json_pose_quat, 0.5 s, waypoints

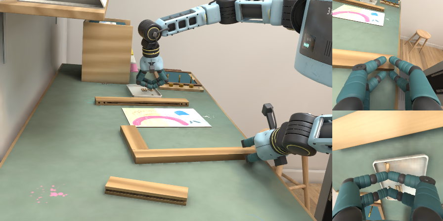R 467 -462 30, -15 -18 -97, 99 -7 -14, 0, tips 19 -6 109, 19 7 110, -19 6 109, -19 -5 109. L 263 63 29, 3 -84 -54, -98 -14 17, 4, tips 19 10 131, 19 -10 131, -19 -10 131, -19 10 131. Base. Camera 645 892 396, -16 -94 -31, -99 14 10
{"right": {"position": [0.467, -0.462, 0.030], "rotation": [0.015, 0.724, 0.680, -0.118], "gripper": 0.000, "thumb": [0.019, -0.006, 0.109], "index": [0.019, 0.007, 0.110], "middle": [-0.019, 0.006, 0.109], "ring": [-0.019, -0.005, 0.109]}, "left": {"position": [0.263, 0.063, 0.029], "rotation": [0.367, 0.689, -0.543, 0.309], "gripper": 0.004, "thumb": [0.019, 0.010, 0.131], "index": [0.019, -0.010, 0.131], "middle": [-0.019, -0.010, 0.131], "ring": [-0.019, 0.010, 0.131]}, "base": [0.000, 0.000, 0.000]}

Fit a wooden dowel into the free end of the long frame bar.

{"right": {"position": [0.399, -0.322, 0.051], "rotation": [0.015, 0.696, 0.708, -0.122], "thumb": [0.019, 0.002, 0.102], "index": [0.019, -0.005, 0.100], "middle": [-0.019, -0.006, 0.099], "ring": [-0.019, 0.007, 0.099]}, "left": {"position": [0.263, 0.064, 0.028], "rotation": [0.368, 0.688, -0.543, 0.310], "index": [0.019, -0.010, 0.132], "middle": [-0.019, -0.011, 0.132]}, "base": [0.000, -0.001, 0.000]}
